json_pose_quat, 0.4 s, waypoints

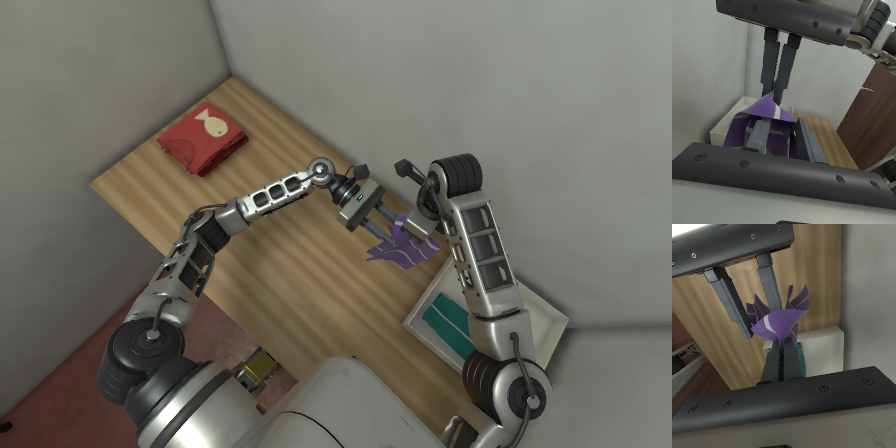R 517 28 1070, 0 -7 -100, 100 0 0, 3. L 495 56 1047, 1 -100 -7, -100 -1 0, 34. Base. Camera 224 61 1653, 31 16 -94, 63 -77 8
{"right": {"position": [0.517, 0.028, 1.070], "rotation": [0.024, 0.708, 0.706, -0.027], "gripper": 0.003}, "left": {"position": [0.495, 0.056, 1.047], "rotation": [0.482, 0.518, -0.515, 0.484], "gripper": 0.034}, "base": [0.000, 0.000, 0.000]}

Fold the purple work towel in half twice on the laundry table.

{"right": {"gripper": 0.004}, "left": {"rotation": [0.484, 0.516, -0.517, 0.482], "gripper": 0.037}}
